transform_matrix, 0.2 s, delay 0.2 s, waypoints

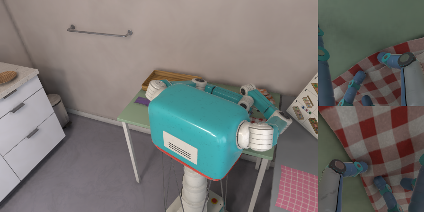R 494 -44 11, 0 -1 -100, -66 75 -1, 18, tips 0 -16 121, 92 0 112, 0 15 120, -92 0 111. L 367 -84 13, -1 0 -100, -54 84 1, 31, tips 0 22 123, 90 0 114, 0 -22 123, -93 0 112. Base. Camera -696 -468 1095, 55 55 -62, 65 -75 -9
right matrix: -0.749 -0.663 0.000 0.494 -0.663 0.749 -0.013 -0.044 0.008 -0.010 -1.000 0.011; gripper: 0.018; thumb: 0.000 -0.016 0.121; index: 0.092 0.000 0.112; middle: 0.000 0.015 0.120; ring: -0.092 0.000 0.111
left matrix: -0.842 -0.540 -0.011 0.367 -0.540 0.842 0.000 -0.084 0.009 0.005 -1.000 0.013; gripper: 0.031; thumb: 0.000 0.022 0.123; index: 0.090 0.000 0.114; middle: 0.000 -0.022 0.123; ring: -0.093 0.000 0.112
base: 0.000 0.000 0.000

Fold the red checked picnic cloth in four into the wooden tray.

right matrix: -0.748 -0.663 0.000 0.494 -0.663 0.748 -0.014 -0.044 0.010 -0.010 -1.000 0.010; gripper: 0.015; thumb: 0.000 -0.015 0.120; index: 0.087 0.000 0.116; middle: 0.000 0.013 0.120; ring: -0.085 0.000 0.117
left matrix: -0.841 -0.541 -0.010 0.367 -0.541 0.841 -0.001 -0.084 0.009 0.005 -1.000 0.009; gripper: 0.026; thumb: 0.000 0.018 0.123; index: 0.095 0.000 0.109; middle: 0.000 -0.019 0.124; ring: -0.096 0.000 0.108
